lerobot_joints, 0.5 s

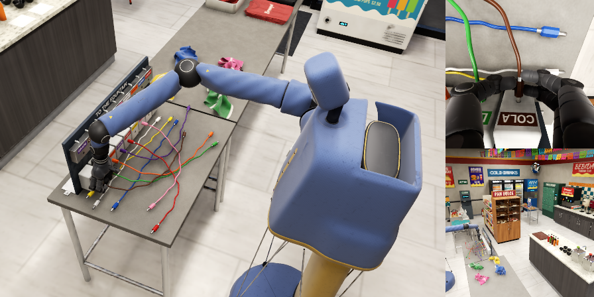R joints 92 4 -116 63 -66 9 65, 927 59 52, 7 -1 -100, 6 100 0, 8, tips 0 -17 158, 15 11 160, -15 16 161. Torso joints 760. Base. Camera 150 1082 1547, 16 -69 -71, -95 -30 8
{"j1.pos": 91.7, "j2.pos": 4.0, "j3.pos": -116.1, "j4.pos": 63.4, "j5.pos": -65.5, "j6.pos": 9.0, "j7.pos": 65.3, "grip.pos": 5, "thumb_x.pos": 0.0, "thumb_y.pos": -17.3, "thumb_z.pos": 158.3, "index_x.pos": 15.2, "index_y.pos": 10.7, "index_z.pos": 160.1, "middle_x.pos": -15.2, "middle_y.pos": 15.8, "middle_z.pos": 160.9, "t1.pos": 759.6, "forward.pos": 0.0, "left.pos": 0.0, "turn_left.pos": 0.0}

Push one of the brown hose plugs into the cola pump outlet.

{"j1.pos": 91.7, "j2.pos": 3.8, "j3.pos": -116.3, "j4.pos": 62.7, "j5.pos": -65.4, "j6.pos": 8.9, "j7.pos": 64.9, "grip.pos": 0, "thumb_x.pos": 0.0, "thumb_y.pos": 5.7, "thumb_z.pos": 143.3, "index_x.pos": 15.2, "index_y.pos": -8.3, "index_z.pos": 148.2, "middle_x.pos": -15.2, "middle_y.pos": -5.2, "middle_z.pos": 148.9, "t1.pos": 759.5, "forward.pos": 0.0, "left.pos": 0.0, "turn_left.pos": 0.0}
